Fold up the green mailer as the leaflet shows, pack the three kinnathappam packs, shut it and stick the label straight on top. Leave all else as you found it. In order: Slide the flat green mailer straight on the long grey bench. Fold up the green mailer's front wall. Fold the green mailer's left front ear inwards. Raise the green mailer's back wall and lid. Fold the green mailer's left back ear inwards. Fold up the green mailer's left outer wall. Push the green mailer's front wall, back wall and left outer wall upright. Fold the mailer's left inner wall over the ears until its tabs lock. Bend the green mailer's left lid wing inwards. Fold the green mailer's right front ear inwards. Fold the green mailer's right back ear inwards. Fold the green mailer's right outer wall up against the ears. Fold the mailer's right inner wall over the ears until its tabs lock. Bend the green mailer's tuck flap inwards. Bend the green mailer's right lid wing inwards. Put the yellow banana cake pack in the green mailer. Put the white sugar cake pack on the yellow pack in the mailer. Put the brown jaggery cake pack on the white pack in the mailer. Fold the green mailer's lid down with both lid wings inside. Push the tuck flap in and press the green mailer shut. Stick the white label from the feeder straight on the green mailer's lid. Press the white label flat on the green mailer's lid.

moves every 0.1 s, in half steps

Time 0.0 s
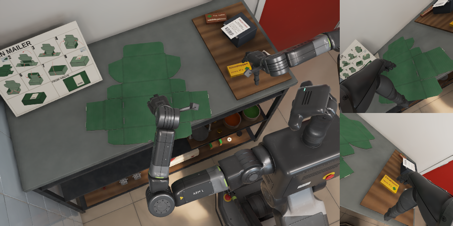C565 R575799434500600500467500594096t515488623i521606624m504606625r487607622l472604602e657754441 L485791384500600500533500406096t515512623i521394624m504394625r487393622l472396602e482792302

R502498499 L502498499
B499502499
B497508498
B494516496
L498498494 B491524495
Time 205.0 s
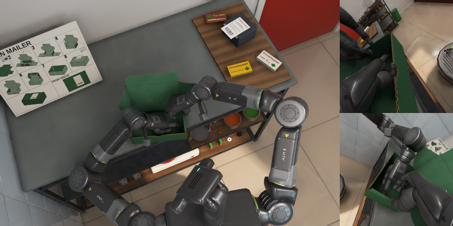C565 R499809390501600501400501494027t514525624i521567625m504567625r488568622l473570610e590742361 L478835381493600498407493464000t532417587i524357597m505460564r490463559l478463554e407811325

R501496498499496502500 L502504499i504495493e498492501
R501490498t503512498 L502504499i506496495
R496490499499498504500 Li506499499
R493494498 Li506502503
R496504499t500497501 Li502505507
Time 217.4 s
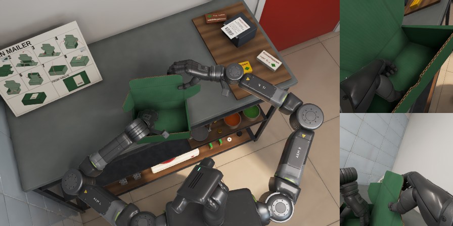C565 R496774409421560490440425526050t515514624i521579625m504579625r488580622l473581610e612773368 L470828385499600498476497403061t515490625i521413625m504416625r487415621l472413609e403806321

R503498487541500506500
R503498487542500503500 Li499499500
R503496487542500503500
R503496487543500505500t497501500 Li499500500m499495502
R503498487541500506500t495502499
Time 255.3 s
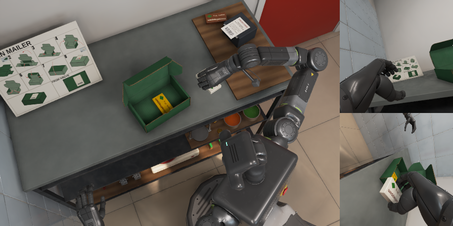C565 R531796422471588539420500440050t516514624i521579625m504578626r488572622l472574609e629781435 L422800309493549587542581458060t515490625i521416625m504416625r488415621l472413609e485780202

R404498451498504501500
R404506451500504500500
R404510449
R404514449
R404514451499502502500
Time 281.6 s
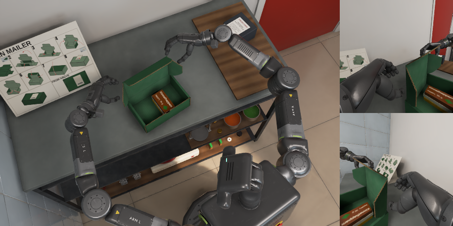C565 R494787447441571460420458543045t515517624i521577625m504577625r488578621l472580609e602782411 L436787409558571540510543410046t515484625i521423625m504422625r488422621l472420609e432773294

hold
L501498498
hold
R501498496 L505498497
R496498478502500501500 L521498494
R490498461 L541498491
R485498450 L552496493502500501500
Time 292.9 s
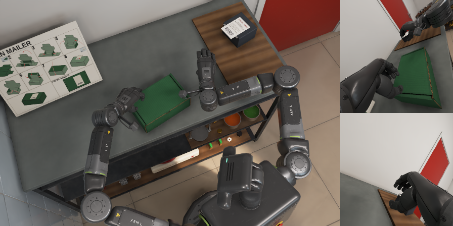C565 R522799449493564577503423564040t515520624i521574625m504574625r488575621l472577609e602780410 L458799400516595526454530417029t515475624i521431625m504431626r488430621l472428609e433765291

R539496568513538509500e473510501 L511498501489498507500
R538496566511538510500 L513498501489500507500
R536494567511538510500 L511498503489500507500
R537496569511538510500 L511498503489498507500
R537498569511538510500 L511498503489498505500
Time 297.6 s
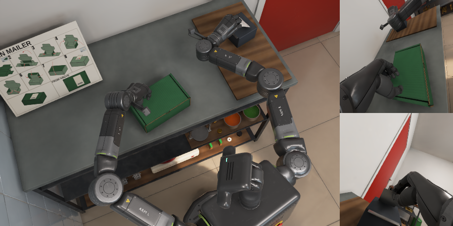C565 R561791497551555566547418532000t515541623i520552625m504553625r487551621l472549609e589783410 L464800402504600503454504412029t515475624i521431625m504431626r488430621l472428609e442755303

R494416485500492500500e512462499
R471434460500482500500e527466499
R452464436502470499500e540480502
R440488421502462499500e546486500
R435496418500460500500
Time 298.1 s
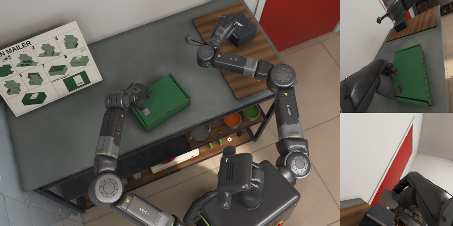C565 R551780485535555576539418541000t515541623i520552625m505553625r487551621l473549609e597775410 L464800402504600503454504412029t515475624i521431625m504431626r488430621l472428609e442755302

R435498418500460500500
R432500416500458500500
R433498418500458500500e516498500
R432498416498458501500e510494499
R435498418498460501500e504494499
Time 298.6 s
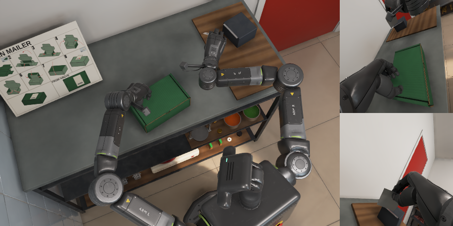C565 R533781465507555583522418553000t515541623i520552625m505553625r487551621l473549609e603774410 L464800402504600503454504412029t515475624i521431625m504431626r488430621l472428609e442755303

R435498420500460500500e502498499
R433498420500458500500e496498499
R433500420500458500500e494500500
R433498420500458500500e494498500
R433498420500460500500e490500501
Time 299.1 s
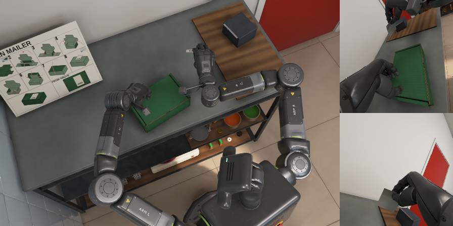C565 R515781446478555580502418557000t515541623i520552625m505553625r487551621l473549609e603774409 L464800402504600503454504412029t515475624i521431625m504431626r488430621l472428609e442755303

R433498420500460500500e488500501
R434498422500458500500e485500500
R434498422500458500500e485498500
R434498422498458501500e484500500
R434504422498458501500e482504501
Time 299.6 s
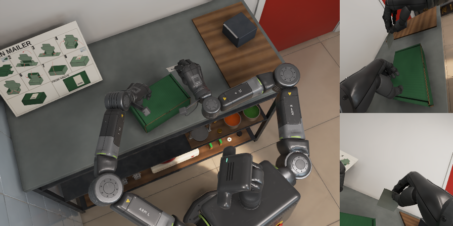C565 R499781428454555569484418555000t515541623i520552625m505553625r487551621l473549609e599773409 L464800402504600503454504412029t515475624i521431625m504431626r488430621l472428609e442755303

R437514426501460502500e480510501
R437528426501458502500e478518502
R442536430500462500500e483524505
R463528454500474500500
hold
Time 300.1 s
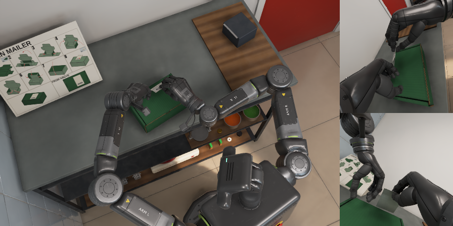C565 R484787411434555551468418547000t515541623i520552625m505553625r487551621l473549609e594777410 L463800402504600503454504412029t515475624i521431625m504431626r488430621l472428609e442755303

hold
hold
R502498499
R498504501499500502500
R495518505495502505500
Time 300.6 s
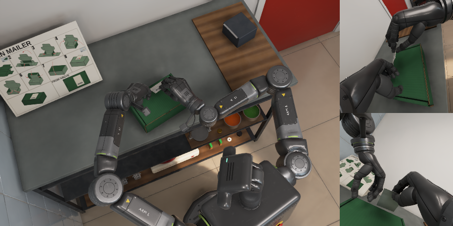C565 R483788411434555551469418548000t515541623i520552625m505553625r487551621l473549609e594778410 L464800402504600503454504412029t515475624i521431625m504431626r488430621l472428609e442755303

R496526501496504507500
R504528493
R512524482t500507498i500493498m500496498 L503496503
R515524479e498510501 L510496514502500499500
R515524479 L516496529
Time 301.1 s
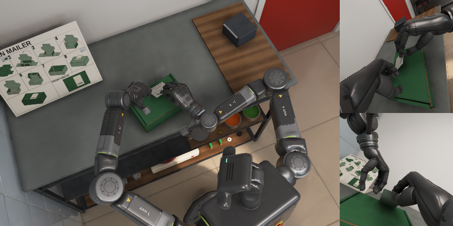C565 R485795408433554551472418550000t515540624i521551626m504552625r487551621l473549609e593783410 L464800404504600503454505412029t515475624i521431625m504431626r488430621l472428609e442755304

R512526482 L521496542504500499500
R510526485 L525498547504500499500
R509528487 L531502546
R507528488 L535510538502500499500
R506530490e496516499 L538516533
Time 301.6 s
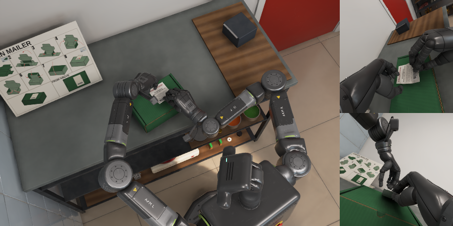C565 R487802406433554551472418550000t515540624i521551626m504552625r487551621l473549609e593787411 L470801414505600505454507412029t515475624i521431625m504431626r488430621l472428609e448757314

R504522493 L531518523
R503512495 L518510512
hold
hold
hold
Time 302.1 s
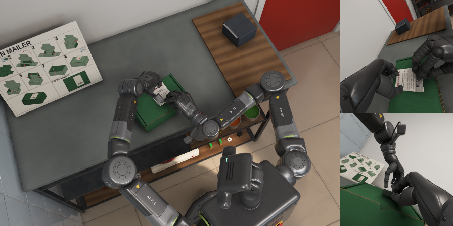C565 R487805405433554551472418550000t515540624i521551626m504552625r487551621l473549609e592789411 L474803417505600505454507412029t515475624i521431625m504431626r488430621l472428609e450758317

hold
hold
R499496496 L501496496
hold
hold
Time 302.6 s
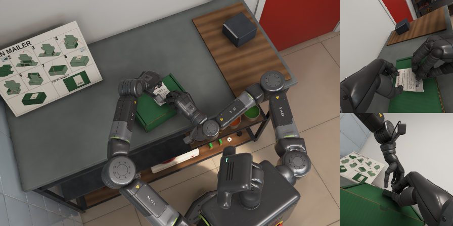C565 R487805405433554551472418550000t515540624i521551626m504552625r487551621l473549609e592789410 L474803417505600506454507412029t515475624i521431625m504431626r488430621l472428609e450758317

hold
L502504514502500499500
L502508531
L502512541503500497500
L502512539
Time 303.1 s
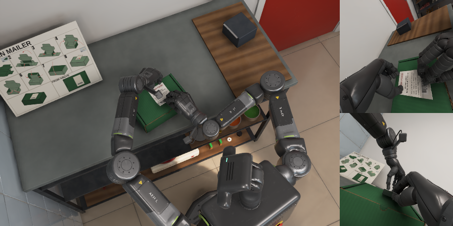C565 R487805405433554551472418550000t515540624i521551626m504552624r487551621l473549609e592789410 L475805423506600507454509412029t515475624i521431625m504431626r488430621l472428609e453761321

Rt502508498 L501520529504500499500
L501524518
L500518508
hold
hold
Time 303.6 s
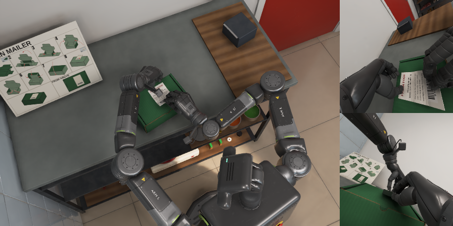C565 R487805404433554551472418550000t515540624i521551626m504552625r487551621l473549609e592789410 L475808427506599508454510412030t515476624i521431625m504431626r488430621l472428609e456765326

hold
hold
Rt501504499i500497499m500499500 L504506491
Rt499500500i500499500m500499500 L509506485
R502496499t500499500i500501500m500501500r500501500l500501500 L511506480498500501500t500500501
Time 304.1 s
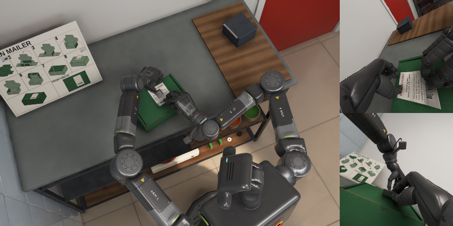C565 R487805405433554551472418550000t515539624i521552626m504552625r487551621l473549609e592789410 L475809426506599508454510412028t513473623i521431625m504431626r488430621l472428609e455764325

Rt500498500i500502500m500502500r500502500l500502500 L513506480
R501494498t500498500i500505501m500503500r500503500l500503500 L515506479498500501500t503503502
Rt500498500i500506500m500503500r500504500l500504500 L515506479498500501500t504504501
Rt500492499i500515500m500508500r500509501l500511500 L515506479t505505501
Rt500491499i500512500r500508501l499513500 L513508480498500501500t506505501
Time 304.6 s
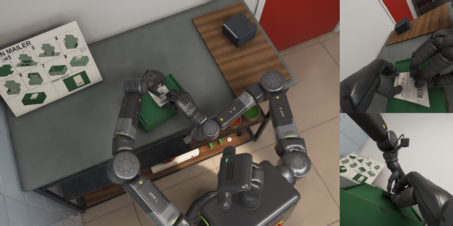C565 R487805405433554551472418550011t515533624i521560626m504559625r487559621l473557609e592789410 L478809422505600507454509412028t512474624i521431625m504431626r488430621l472428609e453761322

Rt500491499i500506499r500506501l500510500 L513506480t506505501
R501496498t500495500l500505500 L513506480496500501500
R501494498 L515506477t506506501
L513506480
Rt500501500 L509506485
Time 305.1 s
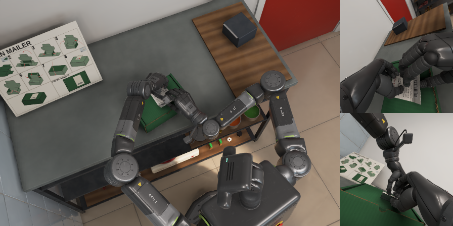C565 R487804405433554551472418550022t514525624i521562625m504562625r487562622l473565609e592789411 L481809419504600505454507412030t516476625i521431625m504431626r488430621l472428609e452759319

Rt501503500
Rt501504500
Rt502504500 Lt502503500
Rt502504500
R504496491 Lt501502500
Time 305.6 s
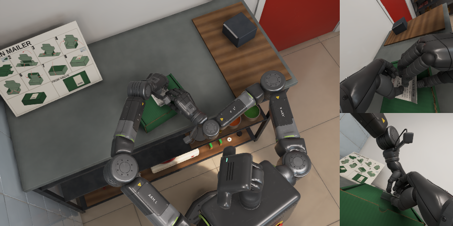C565 R487804405433554551472418550018t514529624i521562625m504562625r487562622l473565609e592789410 L481809418504600505454507412032t517477624i521431625m504431626r488430621l472428609e452758319

R511494480t502503500
R518492473t502504500 Lt500501501
R522490467e498494499 Lt498500501
R527484462t502506499e498490499 Lt496499500
R533478452t502506498e498488499 Lt495498500
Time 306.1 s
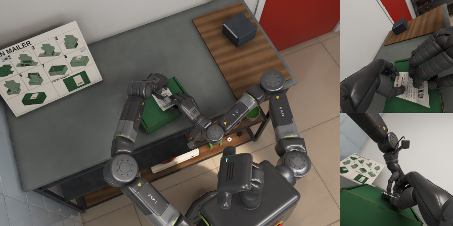C565 R492803398433554551472418550017t515530625i521562625m504562625r487562622l473565609e592788410 L481809418504600505454506411032t518478625i521431625m504431626r488430621l472428609e452758319

R545470467t502506498e521486501 Lt493498500
R557462504e563480502 Lt495498500
R568458540e603476500 Lt494499500
R574456559e626474492
R575458565t500501499e632478482 Lt497501500
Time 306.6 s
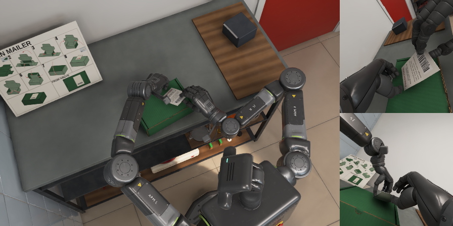C565 R506794404433554551472418550013t517534624i521562625m504562625r487562622l473565609e609783410 L481809418504600505454507412029t513475625i521431625m504431626r488430621l472428609e452758319

R574458567t499499500e629484470 Lt498501500
R556468554 Lt499501500
R530480527t499498500 Lt500501500
Rt499498500 Lt500501500
Lt501501500
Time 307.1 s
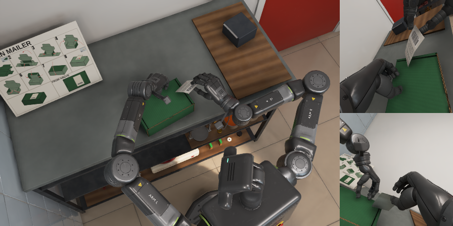C565 R516789413433554551472418550016t516531623i521562625m504562625r487562622l473565609e629781405 L481809418504600505454506412029t513475624i521431625m504431626r488430621l472428609e452758319

Rt499498501
Lt501502500
R499498498
hold
hold
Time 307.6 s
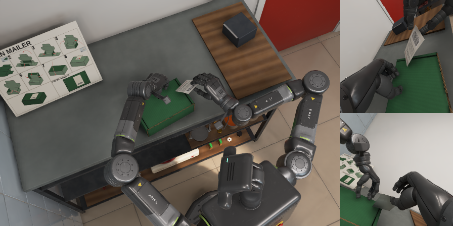C565 R516789413433554551472418550017t515530624i521562625m504562625r487562622l473565609e628781405 L481809418504600505454507412030t514476624i521431625m504431626r488430621l472428609e452758319

R499486498 L497494495t502501501
R499476498 L496482493
R499468498 L494472493t502502501
R497470495 L493468489t500499500
R483476492500502500500 L484474479500502500500
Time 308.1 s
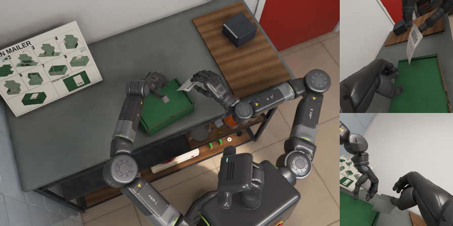C565 R515784413433554551472418550017t515530624i521562625m504562625r487562622l473565609e628779405 L480805417504600505454506412031t516477625i521431625m504431626r488430621l472428609e452757318

R464484489500506500500e444482517 L477480467
R447492487500508500500e423478520 L468484457498504501500
R440494485500508500500t500501500 L464488450498504501500
R438496483501510502500 L465490447498504501500
R440496485501510502500 L465490447500504500500
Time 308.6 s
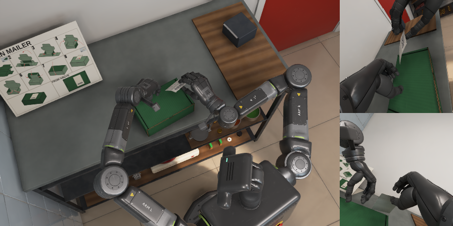C565 R502782410436554556476418552017t515530624i521562625m504562625r487562622l473565609e610775409 L472802406504600504451505413030t515476625i521431625m504431626r488430621l472428609e445755309

R440496485500510500500 L465490447498504501500
R440494485500510500500e411490499 L466490449498504501500
R438496483500508500500e414488494 L472490458498504501500
R442496484501508502500e421494492 L479492468
R464496491e450496492 L489496482
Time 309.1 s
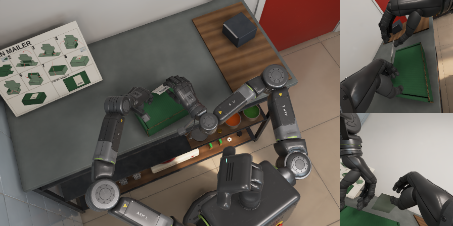C565 R487782407441554560480418554017t515531624i521562625m504562625r487562622l473565609e589773409 L465800396504600503448505414030t515476625i521431625m504431626r488430621l472428609e440755299

hold
R502496499
Rt500499500 L504498499
hold
hold
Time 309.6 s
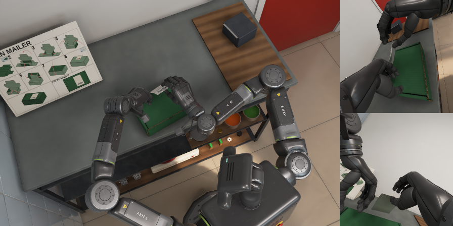C565 R487782407441553560481418554017t515530624i521562625m504562625r487562622l473565609e586773408 L465800396504600503448504414030t515476625i521431625m504431626r488430621l472428609e439755298

hold
hold
hold
hold
Rt500501500
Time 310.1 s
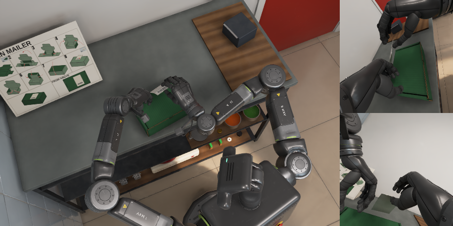C565 R486782407441553560481418554018t515530624i521562625m504562625r487562622l473565609e586773408 L464800396504600503448504414030t515476625i521431625m504431626r488430621l472428609e439755298

R503504497498504501500
R504512493498510501500
R506520490499512502500
R505524488501512502500
R507526488501510502500
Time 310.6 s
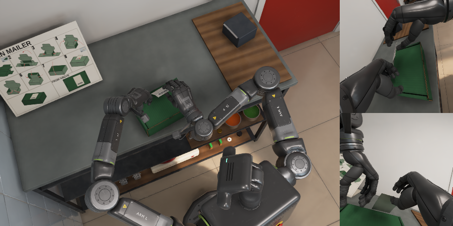C565 R487786405445553564486418556017t515531624i521562625m504562625r487562622l473565609e582775408 L464800396504600503448504414030t515476625i521431625m504431626r488430621l472428609e439755298

R509524485
R510524485 L504498501
R514524482t500499500e494510500 L508496508
R514524482e494508500 L516496521502500499500
R512524482 L525496533
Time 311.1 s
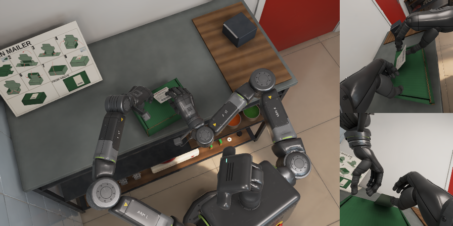C565 R490792401445553565487418556017t515530624i521562625m504562625r487562622l473565609e579778407 L466800398504600503448505414030t515476625i521431625m504431626r488430621l472428609e440755300

R510526485 L530496542502502499500
R509528487 L533496545504502499500
R508528490 L534500543503500497500
R506528490 L535506538
R506528490e493512498 L536512536
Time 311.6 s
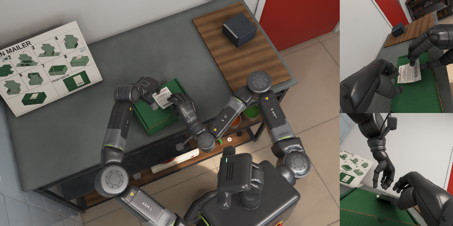C565 R491800399446553565487418556018t515530624i521562625m504562625r487562622l473565609e577783407 L474801409506600505448507415030t515476625i521431625m504431626r488430621l472428609e446756310

R506526490 L538518535
R506522492 L530514527
Rt500501500 L516508512
R501502498 L504500501502500499500
hold
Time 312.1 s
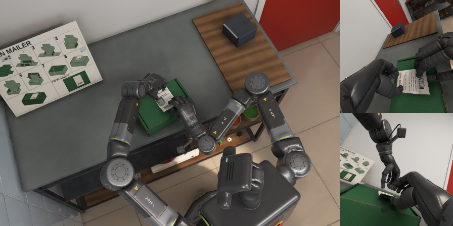C565 R492804398445553565487418556017t515530624i521562625m504562625r487562622l473565609e576785407 L479803414506600505448508415030t515476625i521431625m504431626r488430621l472428609e449757315

L501498498
hold
hold
L508502514502500501500
L516508531
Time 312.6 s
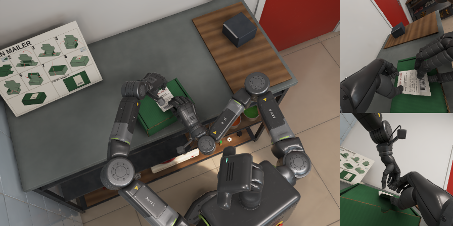C565 R492804398446553565487418556017t515531624i521562625m504562625r487562622l473565609e576785407 L479804416506600506448508415030t515476625i521431625m504431626r488430621l472428609e450758316

Rt500499500 L521512542504500501500
L521512540
L514520531
Rt499500500 L509526520502500499500
L504520509
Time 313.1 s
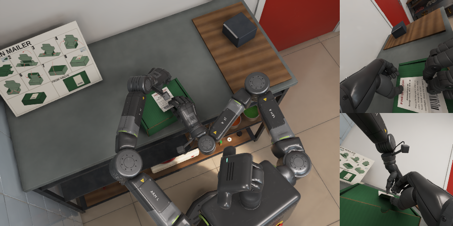C565 R492804398446553565487418556018t515530625i521562625m504562625r487562622l473565609e576785407 L483808424506600508448510415030t515476625i521431625m504431626r488430621l472428609e455762324

L502508499502500501500
L506506492
L509506485
L511506480
L514506476
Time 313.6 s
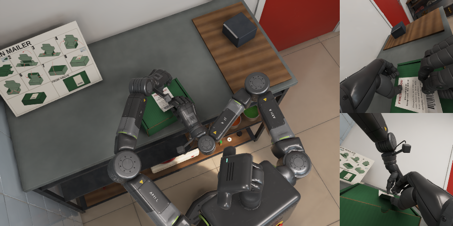C565 R492804398446553565487418556017t514530624i521562625m504562625r487562622l473565609e576785407 L484809422505599509448510415027t513473624i521431625m504431626r488430621l472428609e454761322

L514506476
L514506476t503504501
L512506476t504505501
L514506476t504506501
Rt501501499 L514506476t504506501
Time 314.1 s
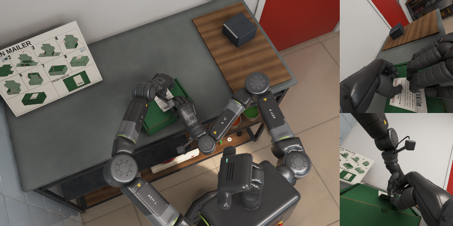C565 R492804398446553565487418556018t514529625i521562625m504562625r487562622l473565609e576785407 L487809417505599509448510415027t514473624i521431625m504431626r488430621l472428609e452758319

L515506477t504507501
L512506476
L514506476t504507502
Rt500501500 L510508483495500503500t504507502
L506510492488500509500t504507501
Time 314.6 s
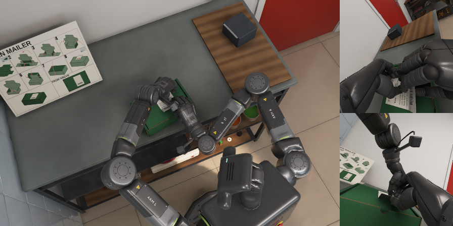C565 R492804398446553565487418556018t515529624i521562625m504562625r487562622l473565609e576785407 L489809414503600507448508415029t516475624i521431625m504431626r488430621l472428609e451755316

Rt500502500 L506512498485500514500
L506514498487500514500
L503512497492500508500t502505501
Lt500503501
L498510494497500503500t498496499i500501500
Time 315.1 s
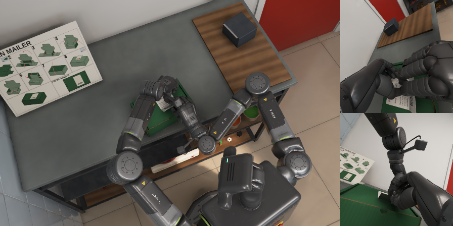C565 R492804398446553565487418556016t515531624i521562625m504562625r487562622l473565609e576785407 L490809414497600501448499415035t518481625i521431625m504432625r488430621l472428609e456753320

Lt498489498i500504500m500501500
Lt499485497i500506499m500502499
L498512494500500500500t499489498
L498512492505500497500t499504501i500499500m500498500
L497510490507500494500
